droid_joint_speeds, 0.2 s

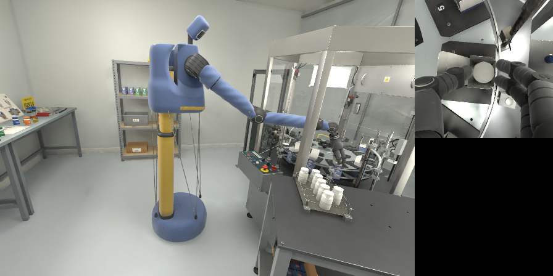R joints 52 10 23 41 25 -64 68, 1094 -612 72, 39 -16 -91, -46 -89 -5, 39, tips 0 -31 177, 15 30 178, -15 30 178. Torso joints 927. Base. Camera -188 -1588 614, 25 91 -32, 97 -24 6

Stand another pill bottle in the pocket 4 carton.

[-0.08, -0.01, -0.16, 0.34, 0.19, -0.20, -0.07, 0.68, 0.000, -0.018, 0.000, 0.000, 0.018, 0.000, 0.000, 0.018, 0.000, 0.000, 0.000, 0.000, 0.00]
